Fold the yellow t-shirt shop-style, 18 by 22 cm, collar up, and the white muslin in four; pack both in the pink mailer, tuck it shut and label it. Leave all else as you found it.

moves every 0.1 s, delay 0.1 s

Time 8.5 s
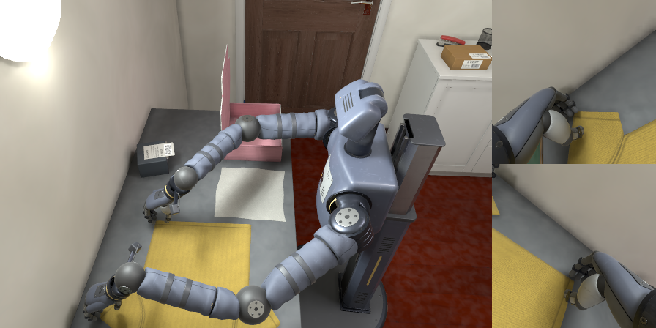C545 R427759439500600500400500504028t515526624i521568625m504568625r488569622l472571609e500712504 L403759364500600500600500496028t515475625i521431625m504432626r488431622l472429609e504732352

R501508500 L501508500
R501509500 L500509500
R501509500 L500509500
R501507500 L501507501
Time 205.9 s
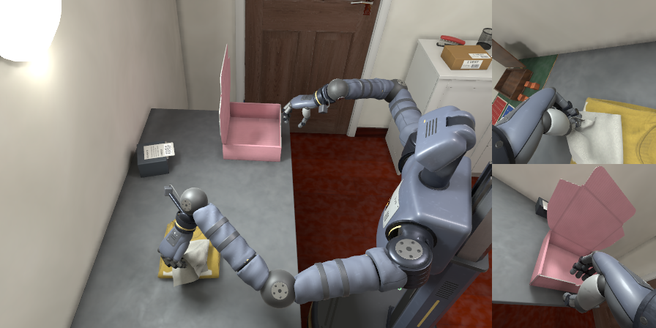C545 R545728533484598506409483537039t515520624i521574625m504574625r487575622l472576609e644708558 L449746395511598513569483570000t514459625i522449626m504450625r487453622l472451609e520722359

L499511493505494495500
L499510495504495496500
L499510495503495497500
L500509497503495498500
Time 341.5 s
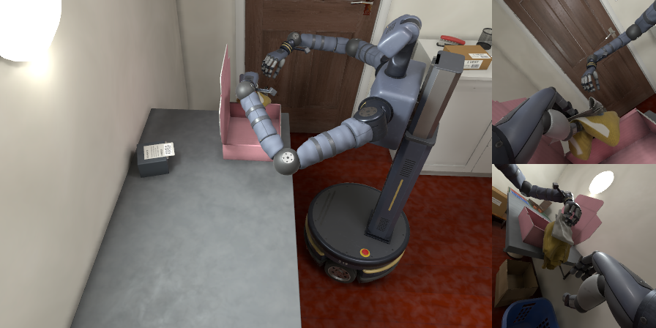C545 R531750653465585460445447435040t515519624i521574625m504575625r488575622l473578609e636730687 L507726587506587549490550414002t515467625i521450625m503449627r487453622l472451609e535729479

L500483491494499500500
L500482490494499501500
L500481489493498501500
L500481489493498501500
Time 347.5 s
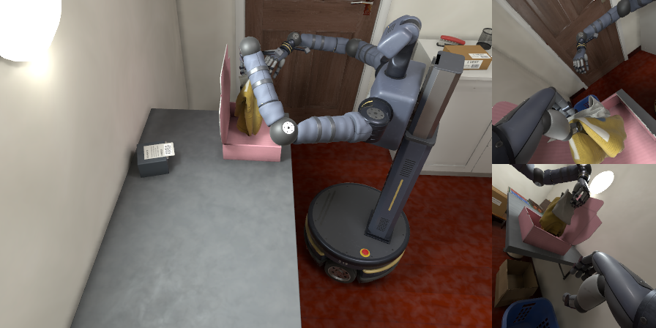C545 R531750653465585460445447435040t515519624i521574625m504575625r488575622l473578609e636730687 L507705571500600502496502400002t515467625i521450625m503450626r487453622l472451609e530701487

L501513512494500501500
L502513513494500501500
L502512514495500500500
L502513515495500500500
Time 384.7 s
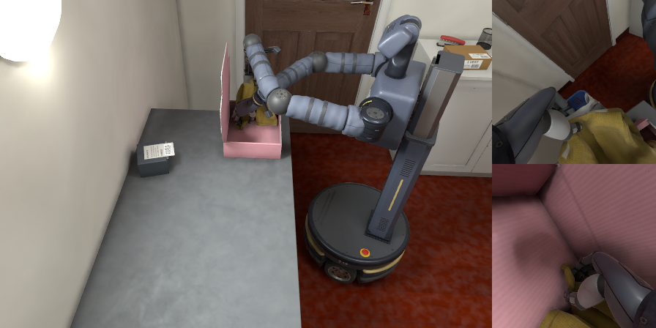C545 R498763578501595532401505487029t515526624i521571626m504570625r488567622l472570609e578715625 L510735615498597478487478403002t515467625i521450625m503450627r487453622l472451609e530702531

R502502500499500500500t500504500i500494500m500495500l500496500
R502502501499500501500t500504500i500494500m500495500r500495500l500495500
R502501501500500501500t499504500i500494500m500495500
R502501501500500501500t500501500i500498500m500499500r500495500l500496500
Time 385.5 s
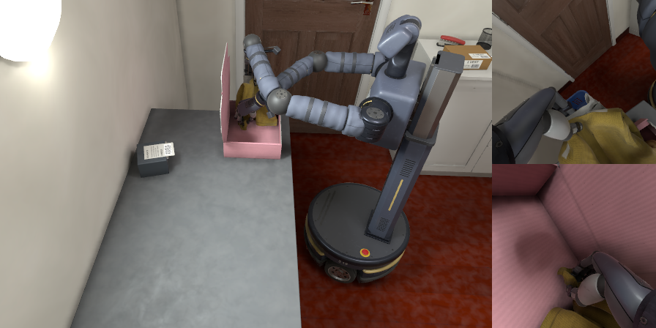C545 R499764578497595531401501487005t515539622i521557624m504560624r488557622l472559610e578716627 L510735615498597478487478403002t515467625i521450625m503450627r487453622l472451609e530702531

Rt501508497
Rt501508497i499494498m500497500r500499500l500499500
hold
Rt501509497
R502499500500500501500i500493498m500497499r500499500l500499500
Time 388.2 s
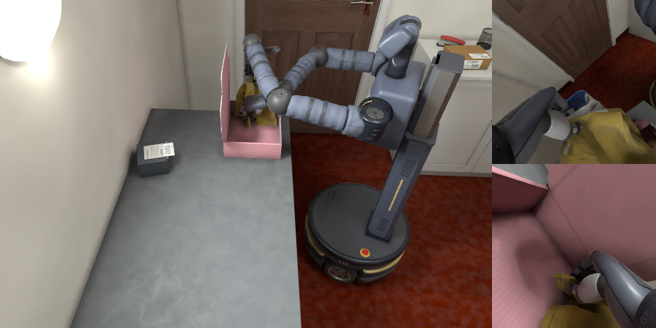C545 R502756576478593529403481487000t515541623i521556625m504556625r488551621l473553610e580714634 L510735615498597478487478403002t515467625i521450625m503450627r487453622l472451609e530702531

R498491498499500505500
R497491499499500505500
R497491499499500505500
R497492499500500505500
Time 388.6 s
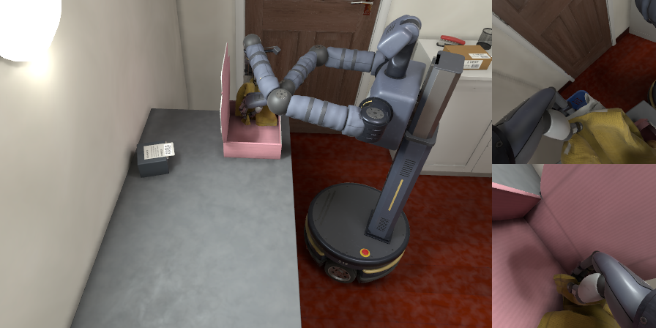C545 R501752575471592527404474488000t515541623i521556625m504556625r488551621l473553610e580713635 L510735615498597478487478403002t515467625i521450625m503450627r487453622l472451609e530702531

R497492499500500505500
R496493499500500505500
R496494500499500504500
R498496500
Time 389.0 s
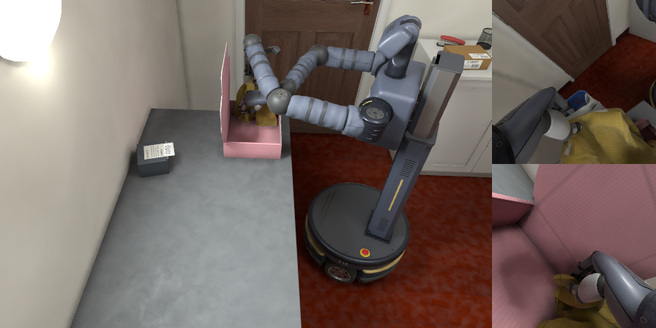C545 R499749575464589527407467488000t515541623i521556625m504557625r488551621l473553610e580712635 L510735615498597478487478403002t515467625i521450625m503450627r487453622l472451609e530702531

R500499500500500501500e500495501
R500500500e500495499
Re500499500
hold
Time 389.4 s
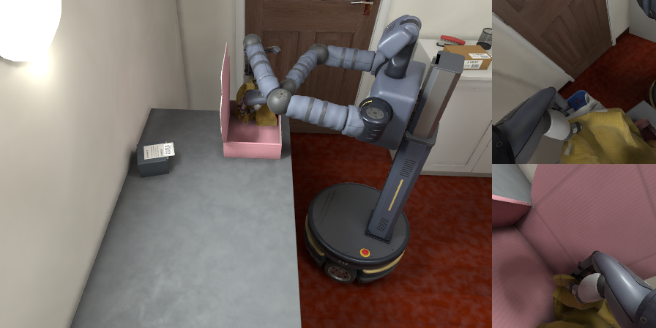C545 R498748575463589527407465488000t515541623i521556625m504557625r488551621l473553610e580711635 L510734615498597478487478403002t515467625i521450625m503450627r487453622l472451609e530702531

hold
hold
hold
R504501499500500499500 L500499499
R508503498500500498500 L500500498
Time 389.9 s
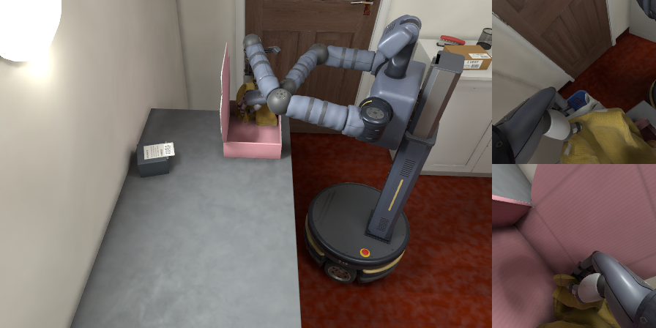C545 R498748575463589526407465488000t515541623i521556625m504557625r488551621l473553610e580711635 L510735615498597478487478403002t515467625i521450625m503450627r487453622l472451609e530702531

R510504497500500497500 L500500497
R510505497501500497500 L500501497
R509505497501500497500 L500500497
R508506497500500496500 L500500497
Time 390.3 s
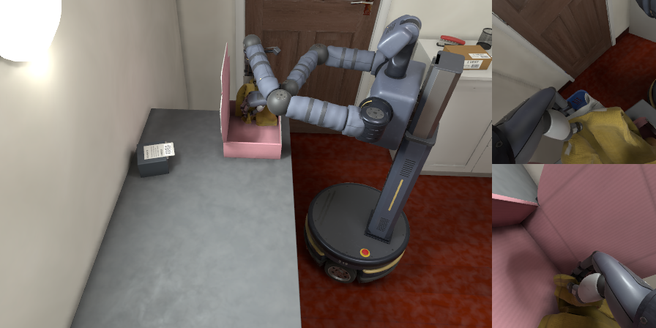C545 R502750574466590527406469487000t515541623i521556625m504557625r488551621l473553610e580712636 L510735614498597478487478403002t515467625i521450625m503450627r487453622l472451609e530703529

R507506497500500497500 L500500497
R506507497501500497500 L500501496
R504508497 L500501496
R502508497500500498500 L500500497
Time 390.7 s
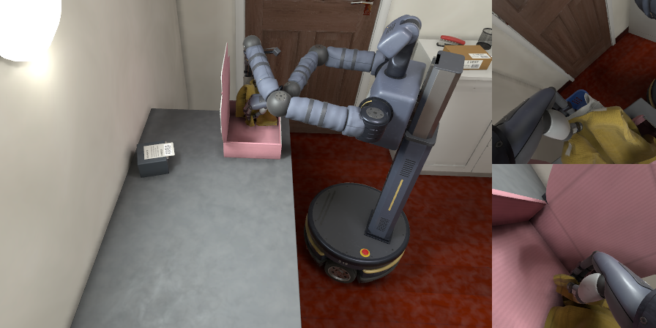C545 R506753572471592528404473487000t515541623i521556625m504557625r488551621l473553610e580713635 L510735612498597478487478403002t515467625i521450625m503450627r487453622l472451609e529703528

R500509497500500498500 L500500497
R499511498500500498500 L500500497
R498512498500500498500 L500500496
R496513498 L500501496
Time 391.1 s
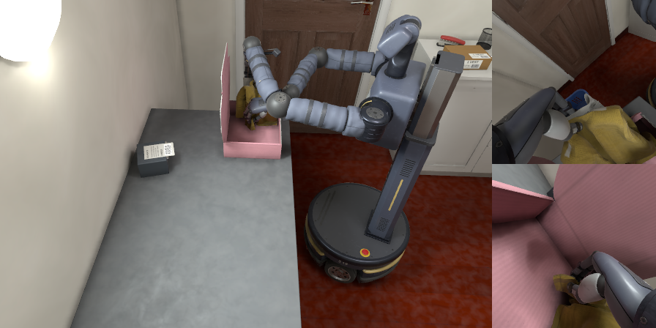C545 R506757571474592528404476487000t515541623i521556625m504557625r488551621l473553610e580715633 L510735611498597478487478403002t515467625i521450625m503450627r487453622l472451609e529703527

R496512498500500499500 L500501496
R496510498 L500500497
R495507499 L501500497
R494504500 L501500497
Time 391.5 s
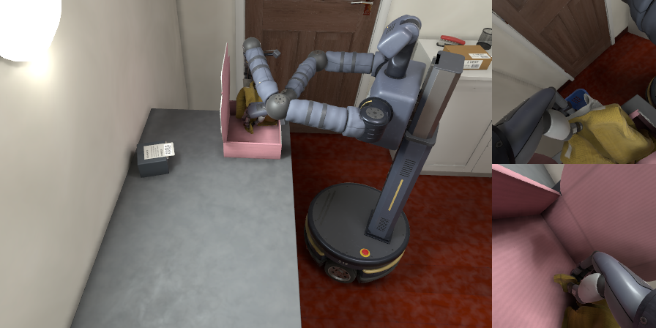C545 R504762570475593528403478487000t515541623i521556625m504557625r488551621l473553610e579718631 L510736609498597478488478403002t515467625i521450625m503450627r487453622l472451609e529704525

R492502501500500502500 L500500497
R490502501500500504500 L499500497
R489502502499500505500e501511499 L500501497
R489501502499500505500e501512499 L500501497
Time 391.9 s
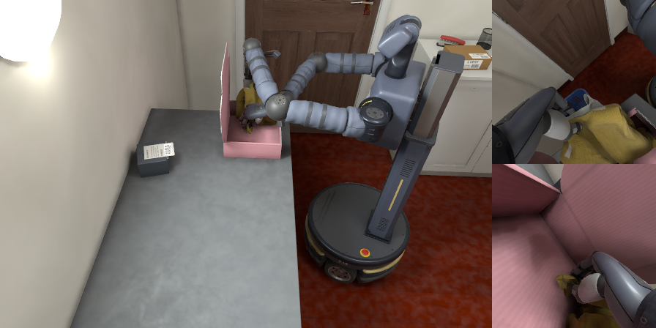C545 R501764571473592528404475487000t515541623i521556625m504557625r488551621l473553610e579719630 L510736608498597478487478403002t515467625i521450625m503450627r487453622l472451609e528704523

R489501502499500505500e501509499 L500500497
R489501502500500505500e500504498 L500500497
R490501502500500504500
R491501502500500503500
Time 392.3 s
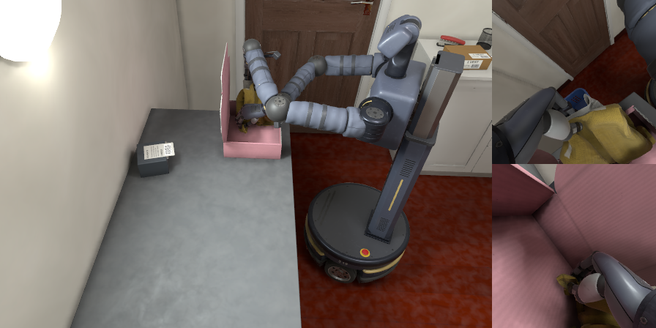C545 R495764571466590527406468488000t515541623i521556625m504557625r488551621l473553610e579723629 L510736607498597478487478403002t515467625i521450625m503450627r487453622l472451609e528704522

R491501503499500503500
R491501503499500503500
R492501503500500503500
R493501503500500502500
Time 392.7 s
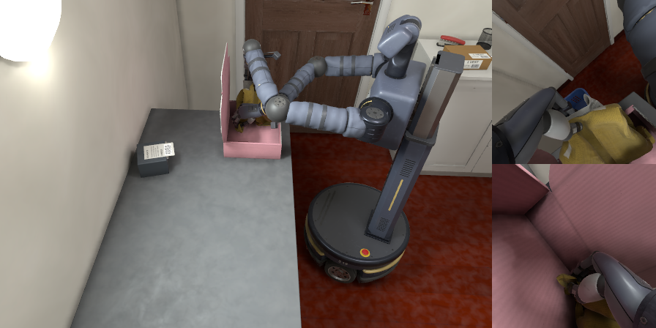C545 R491764572462589526407464488000t515541623i521556625m504557625r488551621l473553610e579724629 L510736607498597478487478403002t515467625i521450625m503450627r487453622l472451609e528704522

Rt501509497i500493497m500497498r500501500l499501500
Rt501500500i500499499m500500499r500505500l499505500
Rt500494501i500502500m500502500r500508500l499508500
R501500500t500491501i500505500m500504500r500509500l500507500
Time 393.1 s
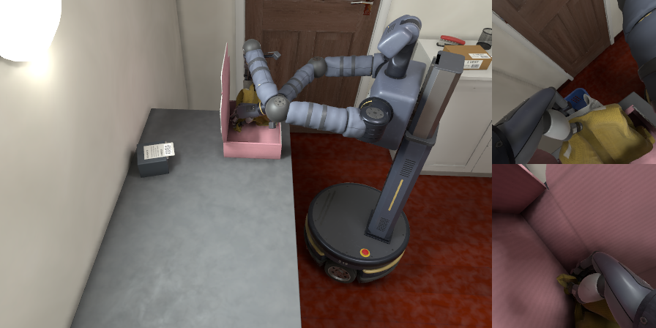C545 R489764573461588526408463488001t515541623i521557625m504557625r488553621l472555610e579724629 L510736607498597478487478403002t515467625i521450625m503450627r487453622l472451609e528704522

R502500500t499490502i500505500m500504501l500506500
R502500500500500499500t500488502i500505500m500504500r500504500l501505500
R502501500500500498500t500487502m500503500r500503500l500504500
R503501500t500485502i500503500m500504500r500504500l500504500
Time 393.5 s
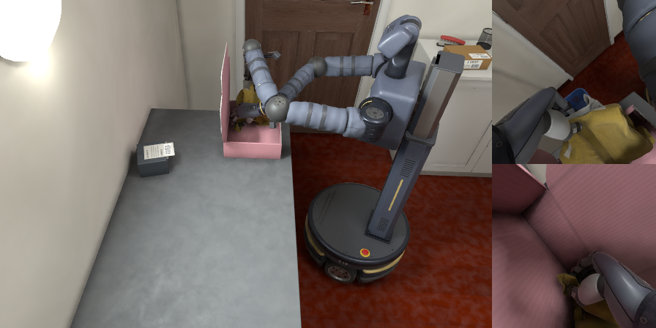C545 R490764573461588526408463488010t515536623i521562625m504562625r488562621l472563610e579724629 L510736607498597478487478403002t515467625i521450625m503450627r487453622l472451609e528704522

R503502500500500498500t501485502i500503500r500504500l500504500
R503502500t501484501i500504500m500504500r500504500l500504500
R504500500500500498500t502483501i500504500m500503500r500504500l500504500
R504498499500500498500t502483501i500504500m500504500r500504500l500504500
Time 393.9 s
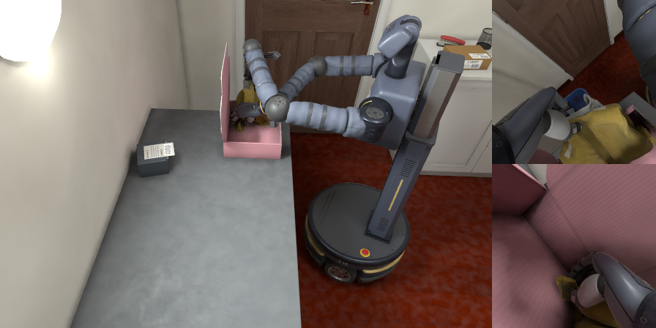C545 R491763573463589526407465488021t514530623i521566625m504566625r487566621l472568610e579723629 L510736607498597478487478403002t515467625i521450625m503450627r487453622l472451609e528704522

R503495498501500498500t503484501i500504500m500504500r500504500l500504500
R504492497501500497500t503485501i500505500m500505500r500505500l500505500
R504490497500500497500t502490500
R504488496500500498500t500501500i500504500m500504500r500504500l500504500
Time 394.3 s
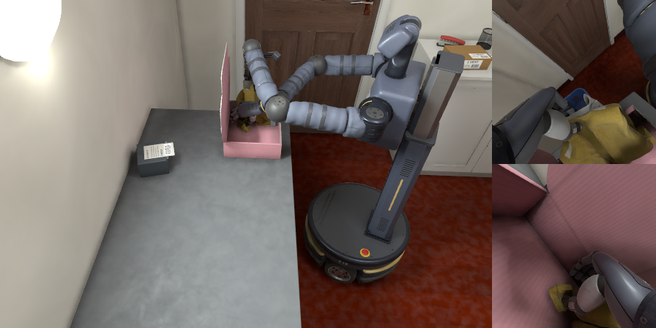C545 R492761572466590527406468487044t516512624i521571625m504571625r487572621l472573610e579722629 L510736607498597478487478403002t515467625i521450625m503450627r487453622l472451609e528704522

R504489496500500497500t499508500
R504490496500500496500i500503500m500503500r500503500l500503500
R504491497501500496500t499505500
R504492496501500495500t499501500i500502500m500502500r500502500l500502500
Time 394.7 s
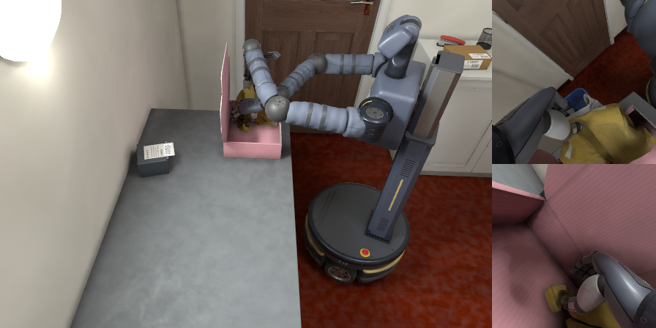C545 R494756571470592527405473487045t516515625i521575625m504575625r487576621l472578610e578719628 L510736607498597478487478403002t515467625i521450625m503450627r487453622l472451609e528704522

R505493495501500494500m500502500e497489492
R505494495501500494500
R503496498
hold
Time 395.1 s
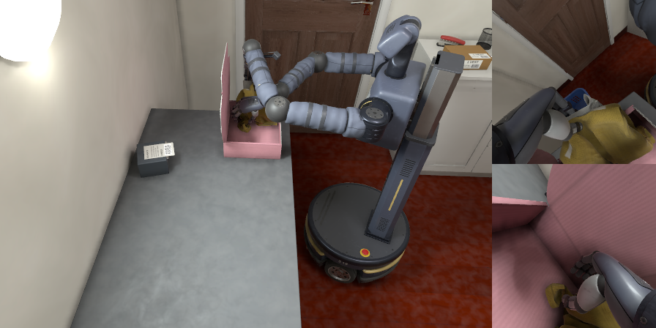C545 R497753569478593529403481487046t515516625i521577625m504577625r487577621l472579610e578715625 L510736607498597478487478403002t515467625i521450625m503450627r487453622l472451609e528704522

R501500500500500499500
hold
hold
R507490502498500504500t500498500i500502500m500502500r500502500l500502500
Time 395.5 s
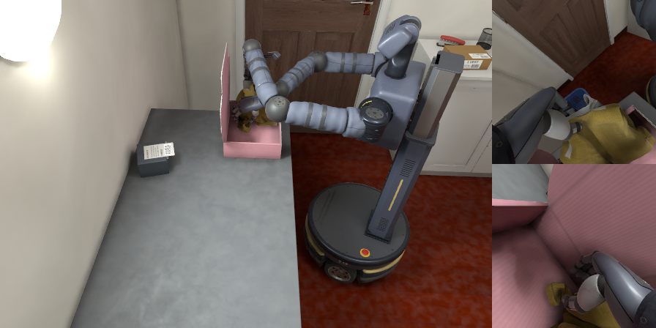C545 R497753569479593529402482487046t515516625i521577625m504578625r487577621l472579610e578715625 L510736607498597478487478403002t515467625i521450625m503450627r487453622l472451609e528704522

R514480504496499509500t500496500i500504500m500504500r500504500l500504500
R519477506496498510500i500504500r500504500l500504500
R520478506496497509500t500497500i500503500m500503500r500504500l500503500e508489528
R521480507496497508500t500496500i500504500m500503500r500504500l500504500e509487528
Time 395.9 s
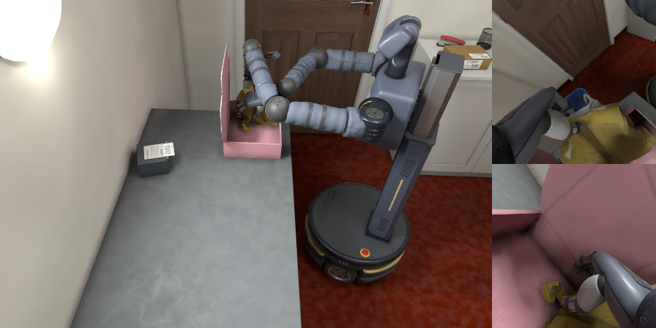C545 R502746570469592524405472486053t515513625i521580625m504581625r487581621l472583610e579714633 L510736607498597478487478403002t515467625i521450625m503450627r487453622l472451609e528704522

R522483507496497507500m500503500
R525485508496497505500t500495500i500505500m500505500r500505500l501502500
R528487510496497504500r500503500l500503499
R531489511496496504500t500494500i500505500m500506500r500506500l500505498
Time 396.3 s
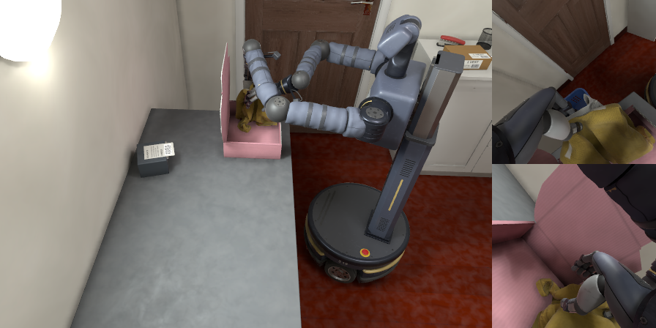C545 R511738573458589517409461484061t515509625i521585625m504585625r487585621l472587610e584711644 L510736607498597478487478403002t515467625i521450625m503450627r487453622l472451609e528704522

R533490512496495504500t500496500m500504500r500504500l500504499
R533490514496496503500t500494500i500506500m500506500r500506500l500506498
R532492516496496502500e521500530
R528494518497496501500t500493500i500507500m500507500r500507500l500505498
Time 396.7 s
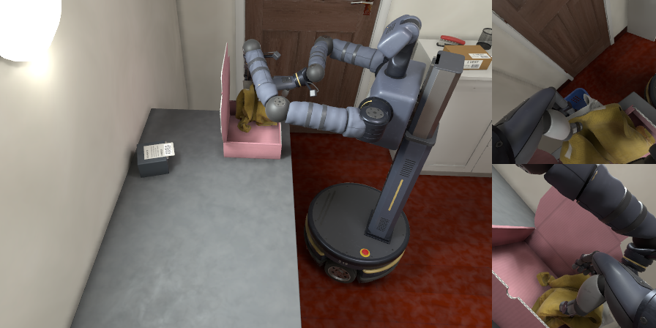C545 R525733578452587508413454481072t515503625i521590625m504591625r487591622l472593608e591712657 L510736607498597478487478403002t515467625i521450625m503450627r487453622l472451609e528704522

R523494520497497500500i500504500m500504500r500504500 L500498500
R519495524497498499500t500492500i500506501m500508500r500508500l499508496 L500490497501500500500
R515496528497499498500t500496500i500505500m500504500r500504500l500504498 L500482493502500500500
R513497531497499499500t500491498i500510498m500510499r500509499l500508496e534500529 L499477491503500500500
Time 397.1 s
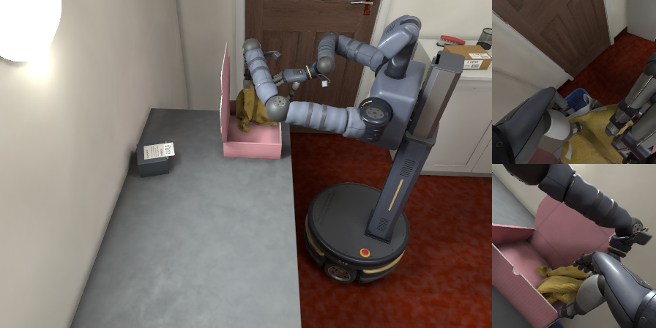C545 R536731587451587502415452480088t515495625i521598626m504598626r487598622l472598606e601713669 L510734606498598478487478403002t515467625i521450625m503450627r487453622l472451609e528704522

R512497533497499499500t500496499i500504499m500504500r500504500l500504498 L499476491503500499500
R512497535497499499500t501490495i500510495m500511496r500511496l500509494 L499474491503500499500
R512497536497499499500t500496498i500503498m500504498r500505499l500504497 L499474491503500500500
R512497535t500490495i500510495m500510495r500510495l500508494 L499473490503500500500
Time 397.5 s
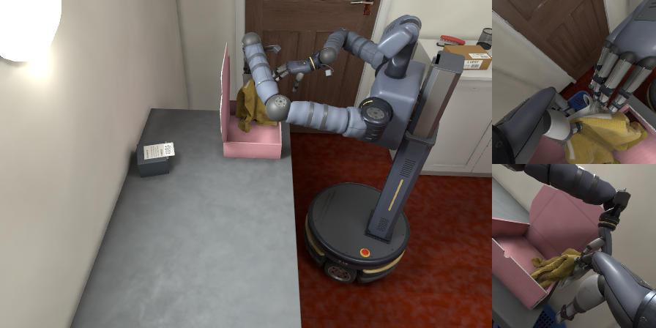C545 R541730601452588497414452480096t515487623i521606624m504607625r487607621l472604602e617713682 L509724602498598483487483402002t515467625i521450625m503450627r487453622l472451609e528700518

R513497534499501500500t502498499i500502499m500501499r500501500l499504497 L499472489503500499500e501486493
R513497533499502500500t501493496i500508495m500508495r500508495l499511492 L499471489503499499500
R513497532498503499500t498491494i500509493m500509494r500508494 L500469488503498499500
R513497532498505499500t498491494 L500468488503497499500
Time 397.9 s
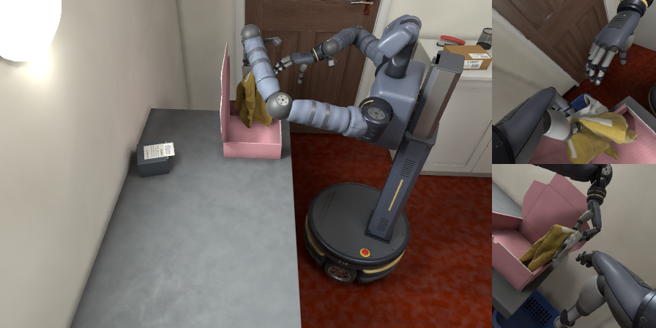C545 R547728617452588495414452482096t516480619i521613620m504614621r487615618l473609599e635714689 L509712598499599488488488402002t515467625i521450625m503449627r487453622l472451609e528695514

R513498532499506500500t499495496i500504497m500504497l499504496e534495505 L500467488503496500500
R512498531499507500500t501496497i500504497m500503497r500504497l499504496e533494504 L501467487503494500500
R512497530499508500500t501496497i500504496m500504496r501505496l499504496 L502468487503493500500
R512497529499508500500t501496497i500504497 L503471488503493500500
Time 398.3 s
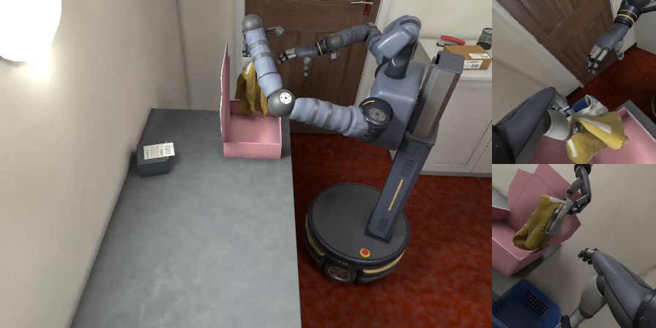C545 R552727631452588497413452491096t514471613i521622614m504623615r487623611l472615594e651712692 L509698593500600492494492400002t515467625i521450625m503449627r487453622l472451609e530690511

R512498529499509499500t500497497i500504497m500504497r500504496l498507492 L504476489503492500500
R512498529500509499500t500497497 L506479489502491500500
R511498528500510500500t500497497i500503498m500503498r500503497l499504496 L509481489502490500500
R511498527500510500500l499504496 L514483490502488500500e505489483
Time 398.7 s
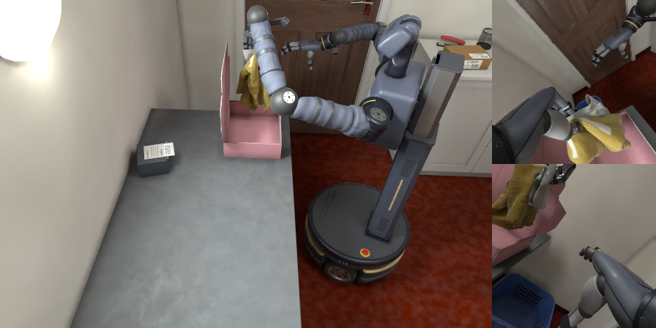C545 R557726644453588502412453503096t515466609i522627609m503628611r487628606l471620589e663711693 L511687588501600497506497400002t515467625i521450625m503449627r487453622l472451609e531685506

R511498526500510500500t500498498i500502498m501502498r500502499l499504495 L518484490501485500500
R511497525500510500500 L520486490501484500500
R509498522500509500500m500501499 L521488491501484500500
R505499513500506500500l499502497 L520492493500484500500
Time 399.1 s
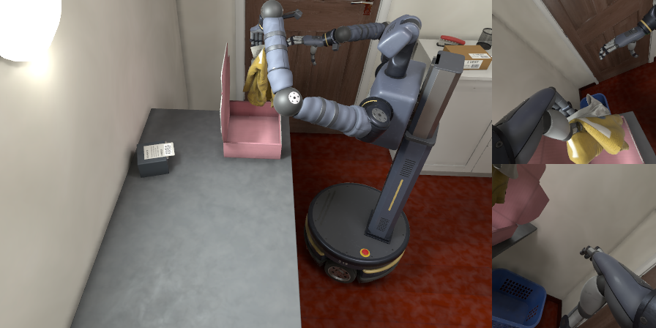C545 R562725656453588509414452517096t515464606i522629607m504630609r487631605l470623586e672711692 L518680584501600499527499404002t514467625i521450625m503449627r487453622l472451609e533680499

L519495495500484500500
R500500500 L518498499500485500500
L516499503500486500500
L516500508500487500500
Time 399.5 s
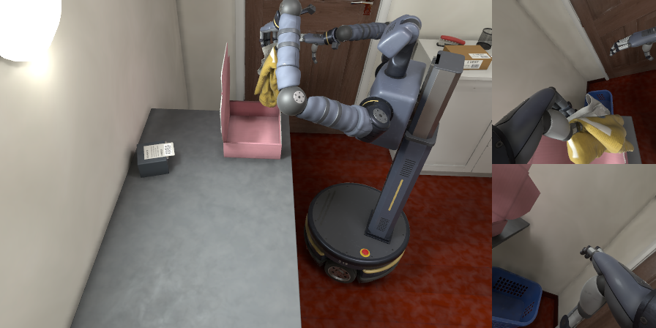C545 R563725659454588511415452521096t515463606i522630607m504630608r487631605l470623586e674711691 L527677582500600500550500413002t514467625i521450625m503449627r487453622l472451609e535676496

L516500511500487500500
L515501515499488500500
R500500500 L514500517500488500500e507485516
L514501518500489500500e507486516
